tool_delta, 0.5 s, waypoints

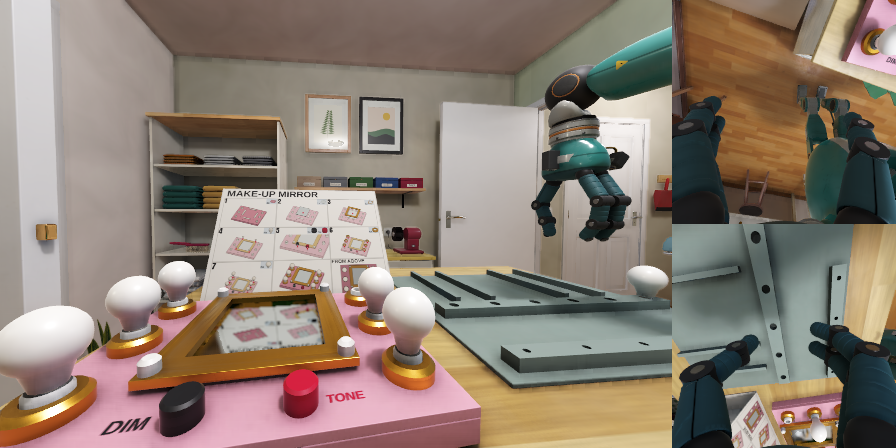R 401 20 383, 0 100 -1, 0 -1 -100, 55, tips 0 -37 145, 12 36 146, -12 35 147. L -358 -40 14, 0 100 0, 94 0 34, 126, tips 0 75 145, 12 -74 147, -12 -74 147. Base. Head -20 2. Camera 178, 0 3 100, 100 0 0

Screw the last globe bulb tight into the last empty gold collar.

R666460519501501433501t500500500i500500500m500500500 L500500500 B500500500
